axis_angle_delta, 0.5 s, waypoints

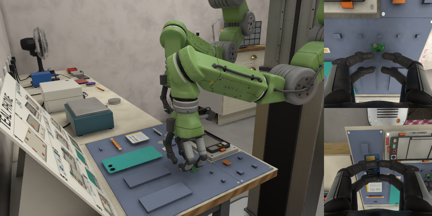R 379 -108 78, 0 0 -100, -2 100 0, 0, tips 18 -8 131, 18 8 132, -18 9 132, -18 -8 130. L 490 112 19, 4 0 -100, 1 100 0, 14, tips 18 15 131, 18 -15 130, -18 -15 130, -18 15 131. Base. Camera 788 562 359, -45 -84 -32, -88 48 -4

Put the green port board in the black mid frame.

right position: 0.0 0.0 0.0; gripper: 0.0; thumb: 0.0 0.5 -0.2; index: 0.0 -1.2 -0.8; middle: 0.0 -0.9 -0.4; ring: 0.0 1.3 -1.0
left position: 0.0 0.0 -1.8; rotation: 0.07 -0.99 -0.15 0.1; gripper: 0.4; thumb: 0.0 -0.5 0.0; index: 0.0 0.5 0.0; middle: 0.0 0.5 0.0; ring: 0.0 -0.5 0.0
base: 0.0 0.0 0.0
